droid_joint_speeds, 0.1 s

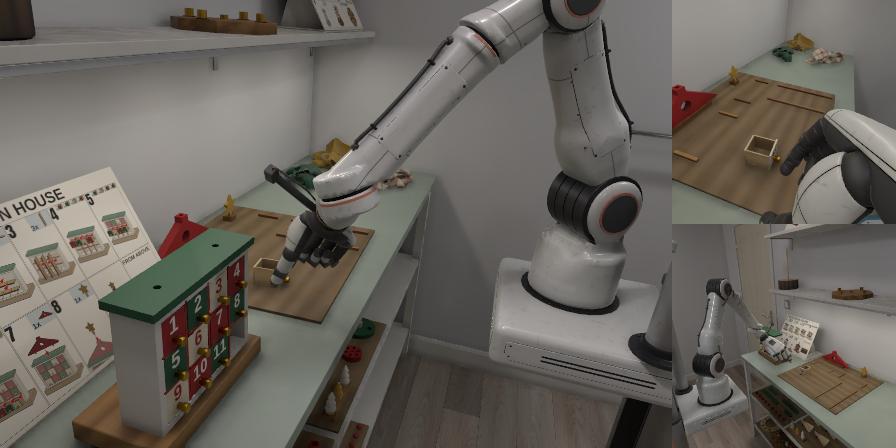R joints -35 20 120 -75 66 153, 577 135 966, 46 4 -89, 6 -100 -1, 33, tips 21 29 177, 21 104 178, 9 62 105, -15 57 94, -31 56 84. Torso joints 568. Base. Camera 232 948 1427, 27 -88 -38, -94 -32 7

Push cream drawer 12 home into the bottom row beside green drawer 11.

[0.50, -0.10, 0.14, -0.26, -0.34, -0.08, 0.76, 0.000, 0.000, 0.000, 0.000, 0.000, 0.000, 0.000, 0.000, 0.000, 0.000, 0.000, 0.000, 0.000, 0.000, 0.000, 0.000, 0.000, 0.000, 0.00]
